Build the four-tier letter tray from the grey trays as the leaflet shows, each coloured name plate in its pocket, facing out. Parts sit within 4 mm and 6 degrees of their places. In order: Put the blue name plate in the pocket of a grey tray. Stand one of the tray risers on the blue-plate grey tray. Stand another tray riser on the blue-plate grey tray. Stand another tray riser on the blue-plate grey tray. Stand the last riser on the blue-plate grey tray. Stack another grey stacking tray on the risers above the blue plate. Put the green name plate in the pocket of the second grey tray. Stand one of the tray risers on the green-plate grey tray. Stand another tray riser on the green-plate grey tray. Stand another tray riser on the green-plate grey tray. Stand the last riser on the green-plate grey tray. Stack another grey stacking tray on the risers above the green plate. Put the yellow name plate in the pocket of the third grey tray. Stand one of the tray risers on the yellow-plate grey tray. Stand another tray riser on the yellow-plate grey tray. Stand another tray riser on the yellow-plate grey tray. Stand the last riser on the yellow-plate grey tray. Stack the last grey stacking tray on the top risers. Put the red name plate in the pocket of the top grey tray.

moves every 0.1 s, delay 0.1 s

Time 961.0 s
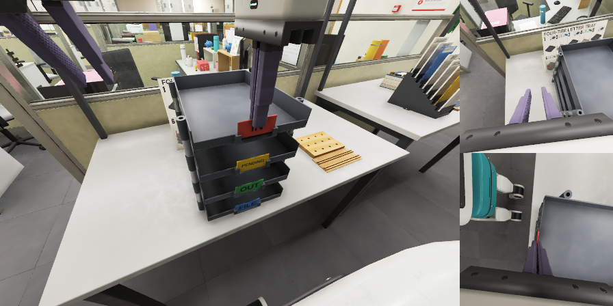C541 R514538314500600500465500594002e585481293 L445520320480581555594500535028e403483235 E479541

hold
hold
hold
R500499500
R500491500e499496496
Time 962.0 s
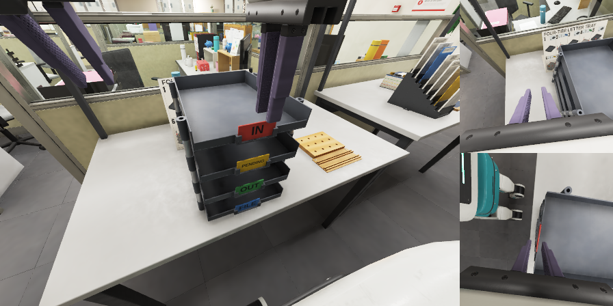C541 R519533315500600500465500594028e589481290 L445520320480581555594500535028e403483235 E479541

R556490503e538523493
R549492503e531524498
R534494503
R521496502
R509498500
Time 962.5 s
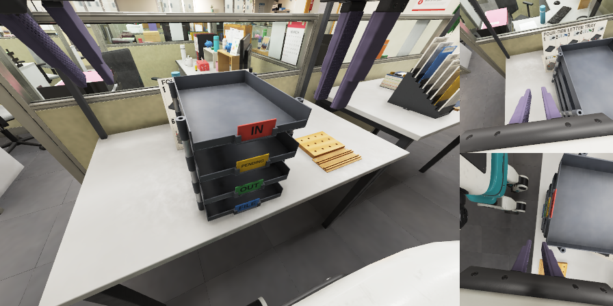C541 R545528317499600500465500594028e607493287 L445520320480581555594500535028e402483235 E479541

R503499500
hold
hold
hold
hold
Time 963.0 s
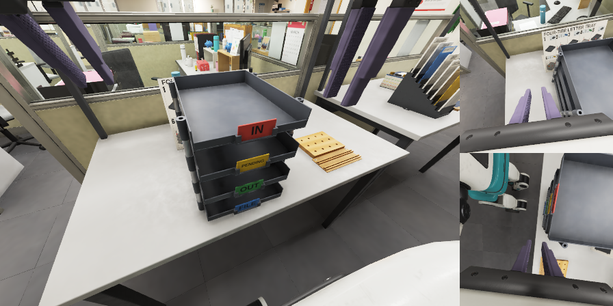C541 R548527317500600500465500594028e608493287 L445520320480581555594500535028e403483235 E479541

hold
hold
hold
hold
hold
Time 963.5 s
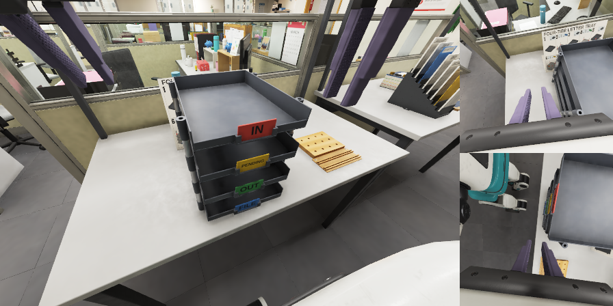C541 R548527317500600500466500594028e608493287 L445520320480581555594500535028e403483235 E479541

done
